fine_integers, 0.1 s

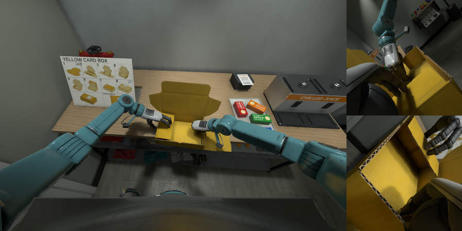R 479 -142 779, 29 -10 -95, 36 93 1, 0, tips 15 37 125, 21 50 125, 4 52 124. L 475 65 831, -1 -29 -96, 6 95 -29, 70, tips 15 -5 124, 21 -89 125, 4 -91 125. Base. Head 0 54. Camera 114 0 1432, 58 0 -81, 0 -100 0
47898,-14236,77926,5172,27796,-673,0,1511,3659,12461,2060,5000,12516,426,5174,12384,47451,6467,83084,-978,-31030,4674,6965,1520,-527,12445,2127,-8880,12527,431,-9102,12501,0,0,0,-2,9504

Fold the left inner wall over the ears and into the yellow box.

47771,-14562,77027,5114,27860,-853,29,1603,4875,12063,2014,4350,12281,425,5229,12376,47552,6423,82568,-977,-31096,4131,4620,1620,-2527,12345,2026,-7680,12527,431,-8402,12501,1,1,0,-2,9504
